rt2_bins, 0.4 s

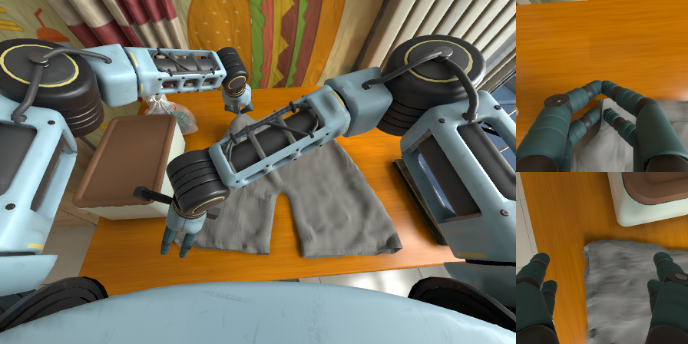R 259 167 105, 5 40 -92, 99 -13 0, 112, tips 19 -66 131, 19 66 132, -19 65 132, -19 -65 132. L 664 63 93, 50 -1 -87, -1 -100 0, 0, tips 19 4 131, 19 -5 132, -19 -9 131, -19 8 130. Base. Head 0 58. Camera 123 1 534, 53 0 -85, 0 -100 0

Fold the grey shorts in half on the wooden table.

0 126 132 121 129 128 131 15 128 131 128 128 126 127 128 125 127 128 131 127 128 128 128 128 128 128 255 128 128 128 128 128 128 128 128 128 128 128 128 128 128 128 128 128
